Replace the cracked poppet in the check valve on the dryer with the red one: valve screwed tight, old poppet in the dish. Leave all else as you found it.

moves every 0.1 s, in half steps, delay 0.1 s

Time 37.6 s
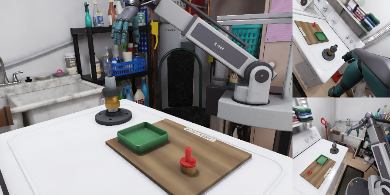C518 R482514474500600500452501412093t515490622i521603619m504605623r487605619l472601598e508479497

R496504498
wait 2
Re533488503
Re532488501
R496506500e534488501
Re533490503
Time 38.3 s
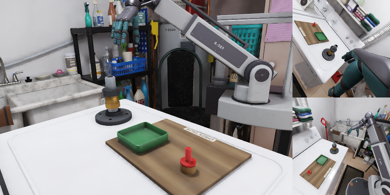C518 R482514474500600500452501412093t515490622i521603619m504605623r487605619l472601598e508479497

Re534488501
Re535486504
Re534486501
Re537484500
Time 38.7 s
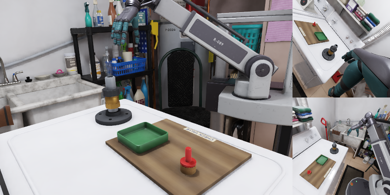C518 R482514474500600500452501412093t515490622i521603619m504605623r487605619l472601598e508479497

Re534486501
Re534486501
Re536484502
Re536484502
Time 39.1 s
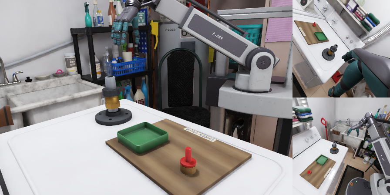C518 R482514474500600500452500412093t515490622i521603619m504605623r487605619l472601598e509478497

Re536484502
Re536484502
Re536484502
Re536484502
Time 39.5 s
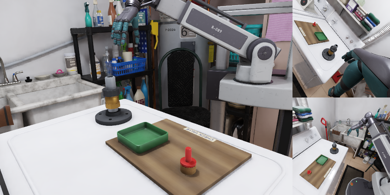C518 R482514474500600500452501412093t515490622i521603619m504605623r487605619l472601598e510477497

Re536484502
Re536484502
Re536482502
R496502498e536482502
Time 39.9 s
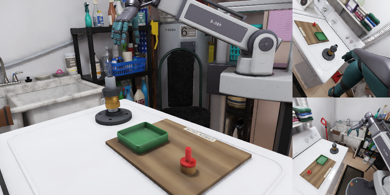C518 R482514474500600500452500412093t515490622i521603619m504605623r487605619l472601598e510475497

Re536482502
Re536482502
R496502500e536482502
Re536482502
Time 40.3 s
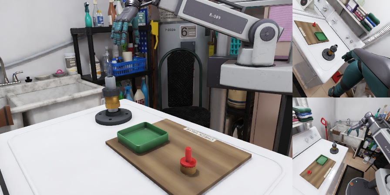C518 R482514473500600500452501412093t515490622i521603619m504605623r487605619l472601598e511474497

Re536484502
Re536484502
Re536486502
hold
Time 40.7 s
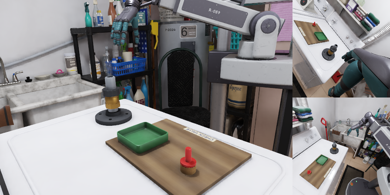C518 R482514474500600500452501412093t515490622i521603619m504605623r487605619l472601598e511473497

R496500498e536484502
hold
hold
hold
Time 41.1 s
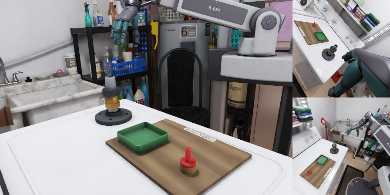C518 R482514474500600500452501412093t515490622i521603619m504605623r487605619l472601598e511472497

hold
B500500502
B499501511
B497502527
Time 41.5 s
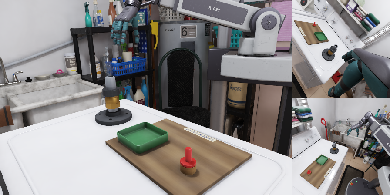C518 R482514473500600500452501412093t515490622i521603619m504605623r487605619l472601598e511472497

B494503544
B493503558
B492503564
R497504498 B492503564
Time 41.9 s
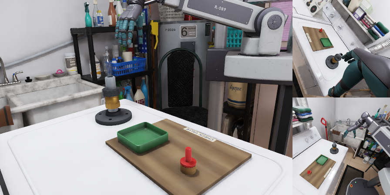C518 R489514456500600500465500406093t515490622i521603619m504605623r487605619l472601598e514472486

B493503558
B495503546
B497502529
hold
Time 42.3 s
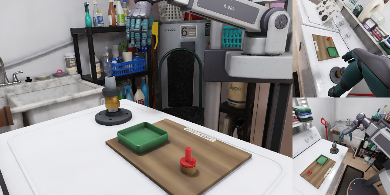C518 R499514439500600501479501402093t515490622i521603619m504605623r487605619l472601598e520472471

hold
hold
hold
R498504499
R497504497
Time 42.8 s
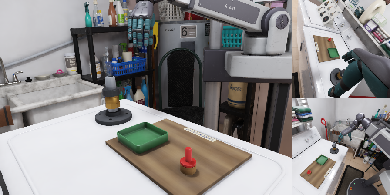C518 R500514438500600501480501402093t515490622i521603619m504605623r487605619l472601598e521472469

Ri501500500m501500500r500487503l500496502
Ri502500500r500461499l501477507
Ri502500500m502500500r502436478l506450499
Rr503444462l509442479
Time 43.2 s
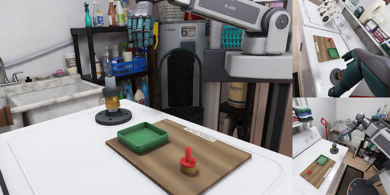C518 R500514438500600501480501402093t515490622i523603619m505605623r487579622l472588604e521472469

Rr503466461l508455468
Rr502488476l505479474
Rl502494489
Rl502499498
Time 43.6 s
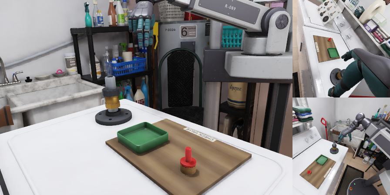C518 R500514438500600501480501402093t515490622i523603619m506605623r491532581l480533575e521472469

R491506495500512500500r500499498l502499497
R484510491500530500500
R476514488500546500500
R470516486500558500500
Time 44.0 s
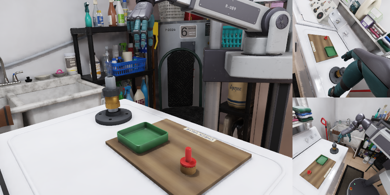C518 R498515437500600501467501406093t515490622i523603619m506605623r491531578l481532572e522473468

R466518482500566500500l501500499
R463520482500572500500
R461522481499576502500
R461520481499576502500
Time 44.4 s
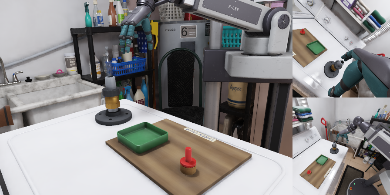C518 R491518434501600501427501432093t515490622i523603619m506605623r491531578l481532571e527475462

R463520479500576503500
R463520479500576503500
R463520479502576501500
R461520481500578500500
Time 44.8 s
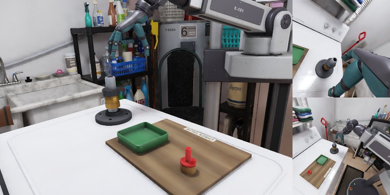C518 R484522430501600500402500480093t515490622i523603619m506605623r491531578l481532571e529478450

R461522481500578500500
R461522481502576501500
R461520481502576501500
R463520479503576500500
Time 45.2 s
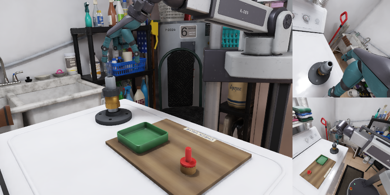C518 R477526427500600499406500534093t515490622i523603619m506605623r491531578l481532571e522481434

R464518480501570498500
R467518483501562498500
R475516487500550500500
R481512489502538501500
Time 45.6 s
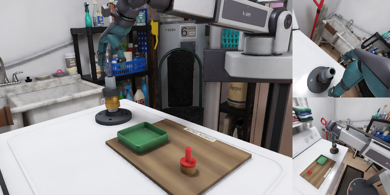C518 R470529423500600500433500574093t515490622i523603619m506605623r491531578l481532571e510483419

R488508493501522498500
R493506496
hold
R497504497500500500500
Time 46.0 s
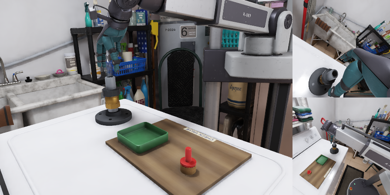C518 R468530423500600500444500583093t515490622i523603619m506605623r491531578l481532571e504484414

R497504497
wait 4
R495506496
hold
R495506496
hold
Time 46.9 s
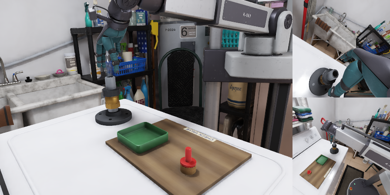C518 R468530422500600500444500583093t515490622i523603619m506605623r491531578l481532571e503485414

hold
hold
R501518498500510500500t500504500i500497501m500497500
R501534498500520500500t500507500i500494502m500493500
R501552498500528500500t500510500i500491503m500490500
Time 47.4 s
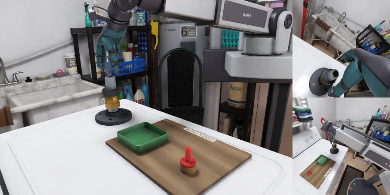C518 R468531422500600500446500584093t515491622i523603619m506605623r491531578l481532571e503486413

R498562499501534498500t500511500i500492502m500489500
R498564499501534498500t500504500i500497501m500495500
R497556497500530500500t500505500i500496501m500495500
R498544499500524500500t500501500i500496501m501500500
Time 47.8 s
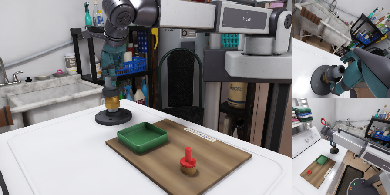C518 R469542422500600500466500594076t515502622i523594622m506593623r491531578l481532571e499495410

R498532499501518498500t500508500i500492501m500496500r500500498l501500498
R498518499t500499500i500499500m500499500r500501500l501501500
R497510497498502499500t500502500i500499500m500498500r500501500
Rt500498500i500502500r500500501
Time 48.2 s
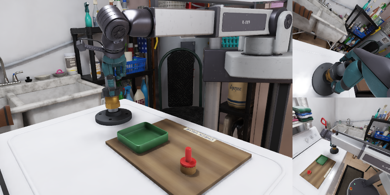C518 R469549422500600501479499598067t515507622i523588623m506590623r491531577l481532570e496501408

R496504499500500500500l501500500
Rt500501500i500496500m500498500
Rt500504500i500492500m500495500
Rt500508500i500490500m500492500
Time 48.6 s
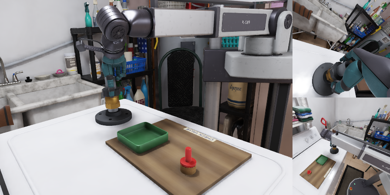C518 R469549422500600500479500598069t515505622i523589623m507590623r491531579l482532571e495501408

R498502499500498500500t500510500i500490500m500490500
Rt500509500i500494500m500489500
Rt500498500i500499500m500499500r500500499
R497504497500498500500t500511499i500493500m500496499r500499497l501500498
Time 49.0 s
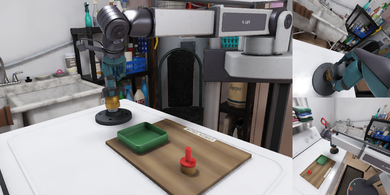C518 R469549422500600500478500598054t516511623i524579623m506580623r491531579l482532571e496501408

R497506497t501525495i499487499m499490497r500499496l501499496
R497508497500496500500t502534491i498482497m499484495r500499496l502499496
R498510499501494498500r500499496l502499496
R498512499501484498500t502535489i498478496m500481495r500499496l502500496
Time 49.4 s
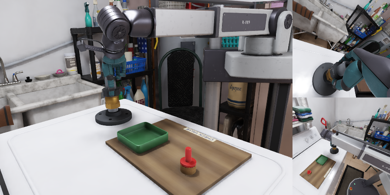C518 R469549422500600500476500597051t516513622i524578623m506579623r492530575l482531567e496501408

R498512499500450500500t501535490r500499496l501499496
R498510499500414500500r500499496l501499496
R497510497500394500500t498535490r500499496l501499496
R497510497500388500500t496535489r500499496
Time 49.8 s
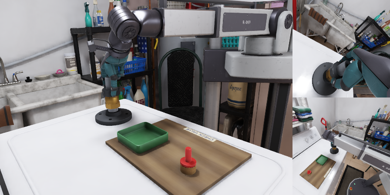C518 R469549422500600500446500584050t520513622i523579623m505578622r492529571l483530562e504501413

R498508499500388503500t496535489r500499496l500500498
R500508500500388503500r500499496
R500508500500390503500
R499506502499390502500r500500497l500501499
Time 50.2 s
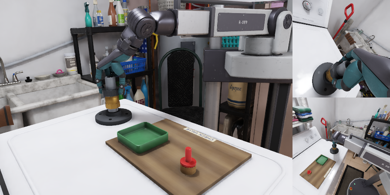C518 R469549422501600500402501520050t516513622i524579623m506579623r492528567l483530558e514501430

R499506502499390502500
R497506503499390502500
R497506503499388502500t500533490m500480495r500501498
R497504503499388502500
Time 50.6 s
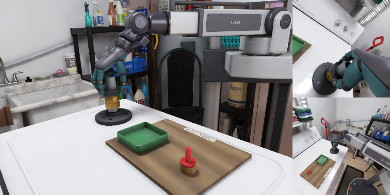C518 R469549422501600501416501445050t515514622i524579623m506580623r492528565l483531557e509501447

R497504503500388500500
R496504502500388500500
R496504502498390499500
R495502503498398499500
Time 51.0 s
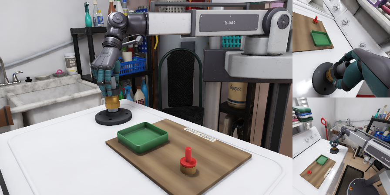C518 R469549422499600501481501402050t515514622i524579623m507580623r492529564l483531557e491500454

R495502503500432497500
hold
hold
R496504499500500500500
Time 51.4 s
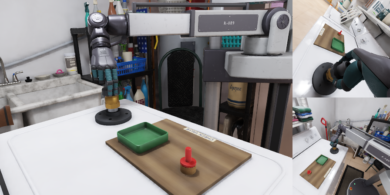C518 R469549422500600500529500404050t514514622i524579623m507580623r492529564l483531557e478501452

Rt503533490i498477496m499479494r499500498l501500500
hold
Rt502525495i498483498m499484496r500500499
Rt500509499i499494500m500494499l500500501
Rt499500500i499500500m500501500r500500501
Rt499500500i500501500
R497504500500502500500t499500500m500501500
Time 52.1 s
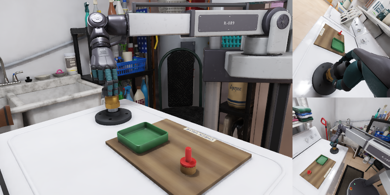C518 R469549422500600500529500404054t514512622i525581623m507582623r492529565l483531557e478501452

Rt500499500i499500500
R497504500500504500500t500497500i499502500m500502500r500500499
R496504499501506498500t500494500i499506500m500506500r500500503l500500503
R497504497501516498500t501495500i499507500m499508500r500501506l500500505
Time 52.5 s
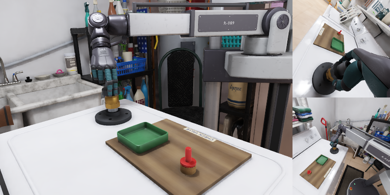C518 R469549422500600500527500404058t514510622i524583623m507584623r492528565l483531557e478501453

R497504497500550500500m499505500l500501509
R498502499500586500500i500501500m499500500l500501505
R500502500500606500500t500500499r499501503l500501504
R500504497499610502500r499501503l500501502
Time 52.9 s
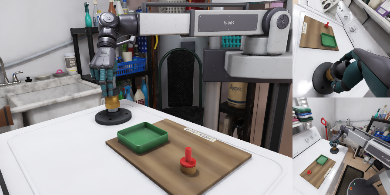C518 R469549422501600501484501401068t515506622i524589623m506590623r492530572l482531564e487500455

R498504499499610502500t500501500r499501503l500501502
R498502499499610502500r500501503l500501502
R498502499499610502500r500501503l500501502
R498502496500610503500
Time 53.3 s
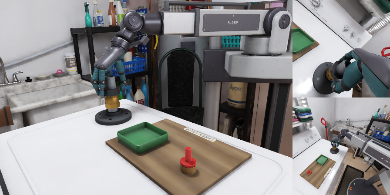C518 R469549422501600500419501442066t515507622i524588623m506589623r491531576l482532567e506500450

R498504496502610501500r500500502l500500504
R497502497502610501500
R496502499502610501500
R495502496503612500500
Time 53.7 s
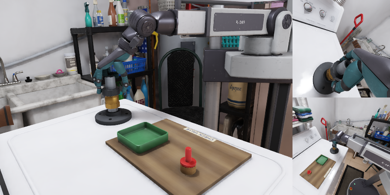C518 R469549422501600499401501516066t515507622i524588623m506589623r491531578l482532570e515500435

R495504496503612500500
R497504497503610500500
R497504500501610498500
R497502497503604497500
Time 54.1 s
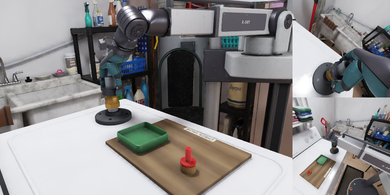C518 R469549422499600499443500582066t515507622i524588623m506589623r491531578l482532571e507500416

R497502497503568497500
hold
hold
hold
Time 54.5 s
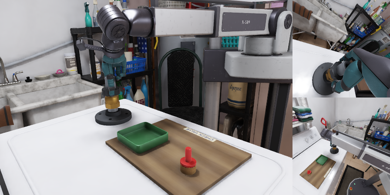C518 R469549422499600500479500598066t515507622i524588623m506589623r491531578l482532571e496500408

Rt500502500i500499500m500498500
Rt500505500i500495500m500495500
R497504497500498500500t500508500i500492500m500492500
R497504497500496500500t500510500i500490500m500490500
R497504497500494500500t500506500i500489500m500489500
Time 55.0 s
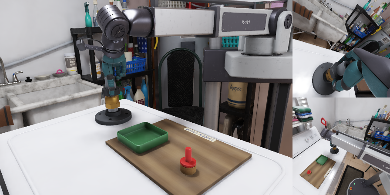C518 R469549422500600500478500598055t515512622i524582623m506582623r491531578l482532571e496500408

R498504499500486500500t500501499i500499500m500499499r500500499l501500500
R498504499500450500500t501508498i499497500m500496498r500499496l501499497
R498504496500412500500t501517497i499495500m500494498l502499496
R498502499502394501500i499493500m500492499r500499496
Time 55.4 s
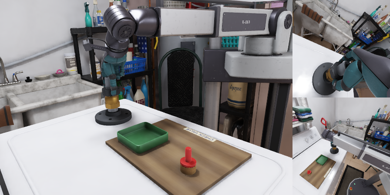C518 R469549422500600500455500589053t515513622i524581623m506581623r492531577l482532569e500500410

R498502499502390501500t500517497i499489499m500489498r500499496l502500496
R498502499500390500500r500499496l501499496
R498502499499388502500r500499496l501499496
R498502499499390502500r500499496l501499496
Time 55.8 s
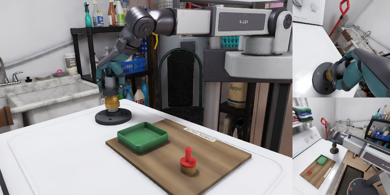C518 R469549422501600501405501531051t516514622i524581623m506580623r492529573l483531564e513500425

R498502499499390502500t500517497r500499496l501500496
R498502499499390502500m501489498r500499496
R499502502499388502500r500499496l500500498
R497502500497390500500
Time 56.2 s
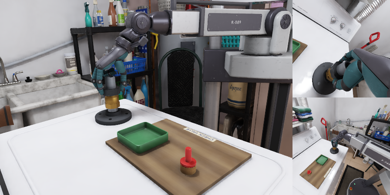C518 R469549422501600502411501454051t515514622i524581623m506581623r492528568l484530559e512500443

R497502500497390500500r500500496l500501499
R498502499497388500500
R498502499498388499500
R497502500498390499500
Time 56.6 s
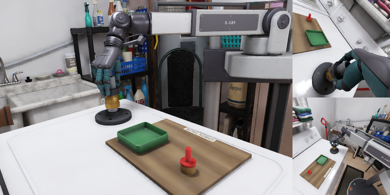C518 R469549422499600501471501404051t514514622i524581623m506581623r492528565l483531557e497500454

R497500500500396497500
R497500500500432497500
hold
hold
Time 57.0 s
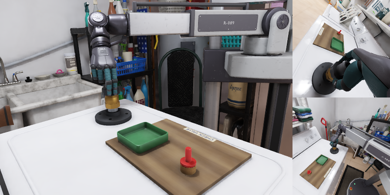C518 R469548422499600500529500404052t515514622i524581623m506581623r492528565l483531557e478500452

hold
R498504499500500500500
hold
hold
hold
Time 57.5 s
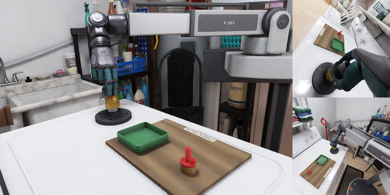C518 R469549422499600500529500404051t514514622i524581623m506581623r492528565l483531557e478500452

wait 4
Rt502516498
Rt501508499i499495500m500495499
R498502499t500500499i500501500m500501500r500500501
R498502499500502497500t500499500r500499500
Ri500501500m500501500r500500499
R497502497500506500500t500499500i500501500r500500499
R497502497500516500500t500499500i500502500m500501500
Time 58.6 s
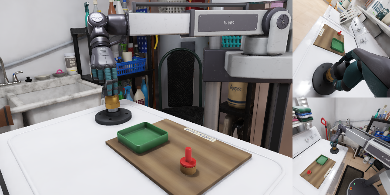C518 R469548422500600500528500404055t514512622i524582623m506583623r492528566l483531557e478500452

R498504499500550500500t501495500i500505500m500505500r500500501l500500501
R498504499500586500500t501493500i500505500m500506500r500500503l500499505
R498504499500606500500t501495500m500504500r499502507l500499507
R498502499499610502500t501499500l499500506
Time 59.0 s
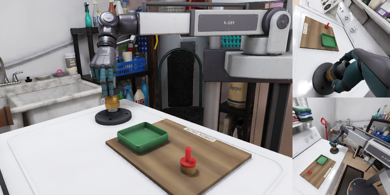C518 R469548422501600501485501401066t514506622i524588623m506588623r492528568l483531560e487500455

R498504499499610502500r499501504l500501504
R498504499499612502500r500501503l500501503
R497504497502610501500r500501503
R498502496502610501500r500501503l500501502
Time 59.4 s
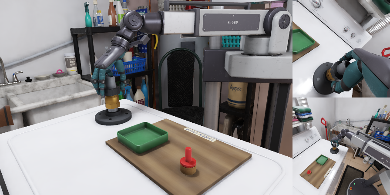C518 R469549422501600500419501441066t515507622i524588623m506588623r492530574l482531565e506500450

R495502496502610501500r500501503l500501502
R497502497502610501500l500501505
R497504497502612501500
R497504497502612501500
